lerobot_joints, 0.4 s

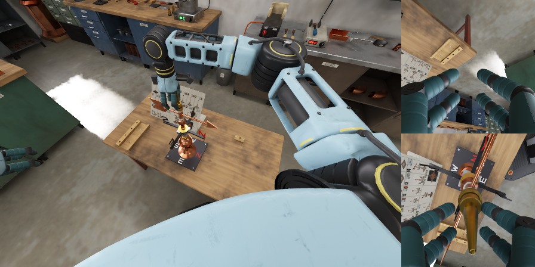R joints 95 17 -93 73 94 -90 -101, 538 -52 456, 0 0 -100, -92 39 -1, 31, tips 18 -24 131, 19 24 131, -19 23 131, -19 -24 131. L joints 103 105 -100 127 77 -67 -65, 434 423 469, 50 0 -87, -1 100 0, 21, tips 19 19 131, 19 -19 131, -19 -19 131, -19 19 131. Torso joints 865. Base. Camera 119 -21 851, 51 -18 -84, -34 -94 0
{"right_j1.pos": 94.7, "right_j2.pos": 16.8, "right_j3.pos": -92.6, "right_j4.pos": 72.7, "right_j5.pos": 94.3, "right_j6.pos": -90.1, "right_j7.pos": -101.4, "right_grip.pos": 28, "right_thumb_x.pos": 18.4, "right_thumb_y.pos": -23.7, "right_thumb_z.pos": 130.7, "right_index_x.pos": 18.6, "right_index_y.pos": 23.9, "right_index_z.pos": 131.2, "right_middle_x.pos": -18.6, "right_middle_y.pos": 23.3, "right_middle_z.pos": 131.0, "right_ring_x.pos": -18.6, "right_ring_y.pos": -23.7, "right_ring_z.pos": 130.7, "left_j1.pos": 103.2, "left_j2.pos": 104.7, "left_j3.pos": -99.8, "left_j4.pos": 126.5, "left_j5.pos": 77.3, "left_j6.pos": -66.8, "left_j7.pos": -65.5, "left_grip.pos": 19, "left_thumb_x.pos": 18.5, "left_thumb_y.pos": 18.7, "left_thumb_z.pos": 131.1, "left_index_x.pos": 18.6, "left_index_y.pos": -19.0, "left_index_z.pos": 131.3, "left_middle_x.pos": -18.6, "left_middle_y.pos": -18.9, "left_middle_z.pos": 130.9, "left_ring_x.pos": -18.6, "left_ring_y.pos": 19.0, "left_ring_z.pos": 131.3, "t1.pos": 865.0, "forward.pos": 0.0, "left.pos": 0.0, "turn_left.pos": 0.0}

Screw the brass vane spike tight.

{"right_j1.pos": 93.8, "right_j2.pos": 19.5, "right_j3.pos": -91.4, "right_j4.pos": 79.1, "right_j5.pos": 93.2, "right_j6.pos": -90.4, "right_j7.pos": -148.6, "right_grip.pos": 17, "right_thumb_x.pos": 18.4, "right_thumb_y.pos": -16.0, "right_thumb_z.pos": 130.7, "right_index_x.pos": 18.6, "right_index_y.pos": 20.5, "right_index_z.pos": 130.9, "right_middle_x.pos": -18.6, "right_middle_y.pos": 16.7, "right_middle_z.pos": 131.0, "right_ring_x.pos": -18.6, "right_ring_y.pos": -15.0, "right_ring_z.pos": 130.8, "left_j1.pos": 103.0, "left_j2.pos": 104.6, "left_j3.pos": -100.1, "left_j4.pos": 126.5, "left_j5.pos": 77.0, "left_j6.pos": -66.4, "left_j7.pos": -65.3, "left_grip.pos": 19, "left_thumb_x.pos": 18.5, "left_thumb_y.pos": 18.7, "left_thumb_z.pos": 131.0, "left_index_x.pos": 18.6, "left_index_y.pos": -19.4, "left_index_z.pos": 131.4, "left_middle_x.pos": -18.6, "left_middle_y.pos": -19.6, "left_middle_z.pos": 130.9, "left_ring_x.pos": -18.6, "left_ring_y.pos": 18.8, "left_ring_z.pos": 131.2, "t1.pos": 867.2, "forward.pos": -0.1, "left.pos": 0.0, "turn_left.pos": 0.0}
